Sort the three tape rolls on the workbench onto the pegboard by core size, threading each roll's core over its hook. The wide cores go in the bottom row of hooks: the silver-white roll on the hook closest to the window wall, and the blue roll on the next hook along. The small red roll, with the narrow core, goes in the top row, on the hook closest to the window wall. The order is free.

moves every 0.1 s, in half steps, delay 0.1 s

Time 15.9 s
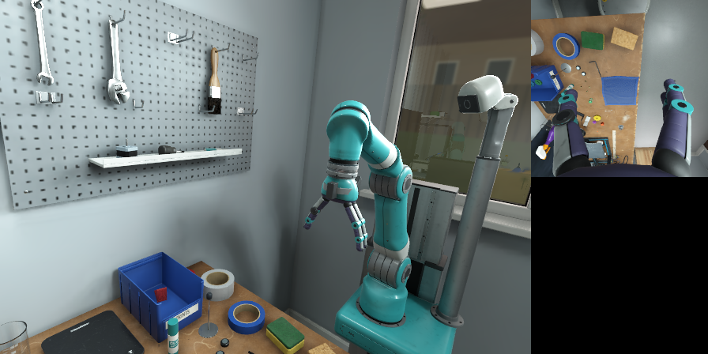C513 R542560387500600500577500436106t500437622i510562623m490562623e584537424

hold
Rt500497499i500503499m500503499
Rt500489494i500512494m500512494
Rt500479486i500522486m500522486
Rt500475480i500526480m500526480
Rt500480482i500521482m500521482
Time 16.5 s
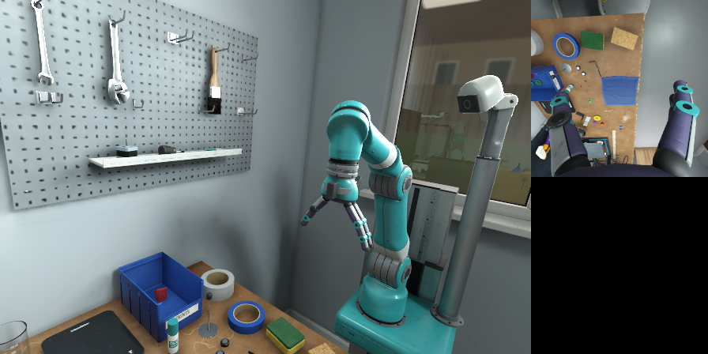C513 R542560387500600500577500436106t500418611i510581613m490581613e584537424

Rt500488488
hold
hold
Rt500500499i500502498m500502498
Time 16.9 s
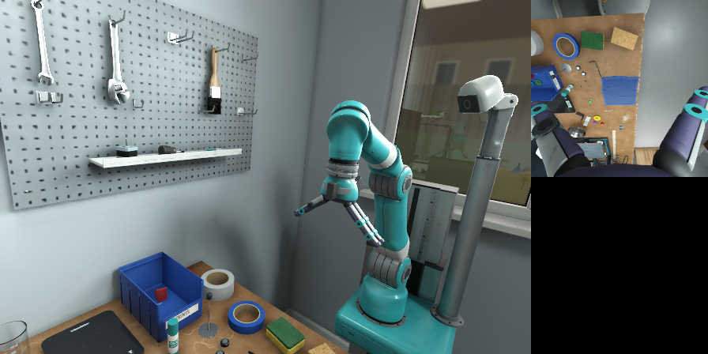C513 R542560387500600500577500436106t500407599i510590604m490590604e584537424

R498502502500506500500t500510509i500493505m500493505
R495504503502512502500t500512511i500490507m500490507
R493508507502520502500i500489508m500489508
R489512509502528502500i500488508m500488508
R484514512501538504500i500495504m500495504
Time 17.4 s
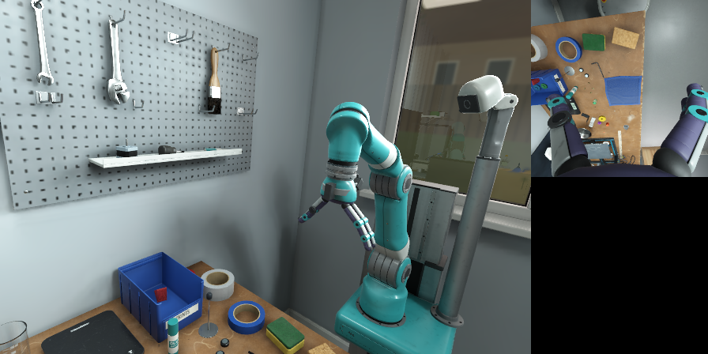C513 R540562388499600501569501428106t500420613i510581611m490581611e585537425

R480518515503544506500t500502501i500495504m500495504
R480522515501548506500t500502501i500499500m500499500
R478524515501550508500t500508505i500495503m500495503
R476524515501552508500t500504502i500498501m500498501
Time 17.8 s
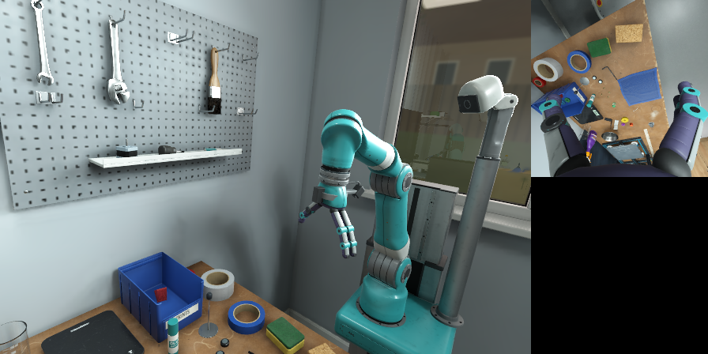C513 R536566391496600503542504409106t500421612i510575615m490575615e586536427

R474526517499552508500t500504503i500496502m500496502
R474528517497552508500t500511506i500490505m500490505
R474530517497552508500t500500501i500499501m500499501
R474532517495552507500t500507504i500495503m500495503
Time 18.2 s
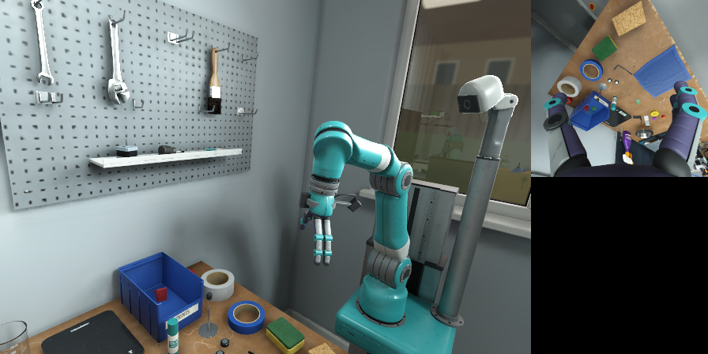C513 R531572394491600504504505400106t500430618i510569619m490569619e586536428

R472534516495552509500t500496498i500505498m500505498
R471534518493554509500t500497498i500504498m500504498
R471536518493554509500
R471538518491556509500
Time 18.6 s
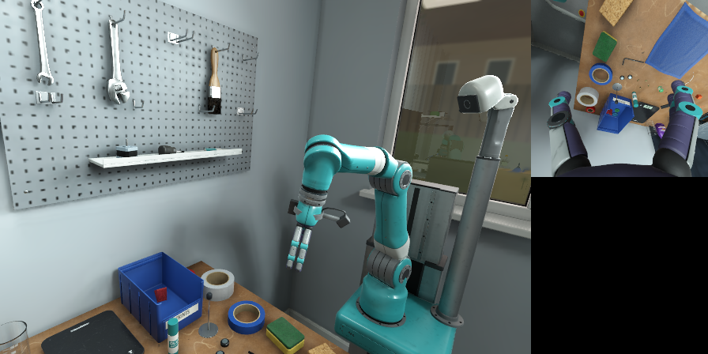C513 R524579398487599504466500406106t500427617i510572618m490572618e586536430

R471540518491556509500
R471540520489556509500
R471542520489556509500
R473542521487556506500
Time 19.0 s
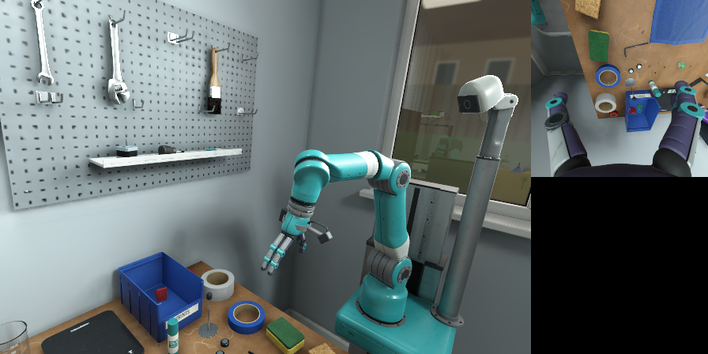C513 R518588402483599503431490428106t500426616i510573617m490573617e585536431

R473544521485558506500
R475546523485558508500
R475546523485558508500
R477546523483560508500
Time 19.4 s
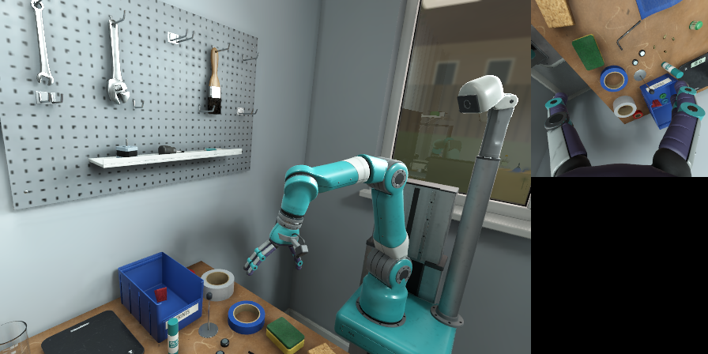C513 R512598407479598501408481465106t500426616i510573617m490573617e584536432

R477546523483560508500
R476546525481558507500
R478546525481558507500
R480544526481560507500
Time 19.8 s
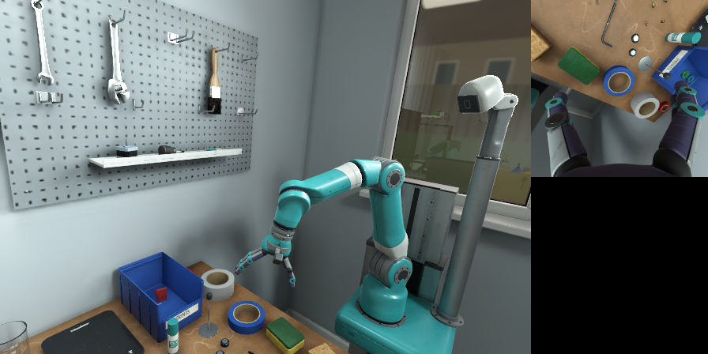C513 R507608412474597497404474510106t500426616i510573617m490573617e582536434

R480544526479560507500
R482544528479558507500
R482544528479558507500
R484542528477558507500
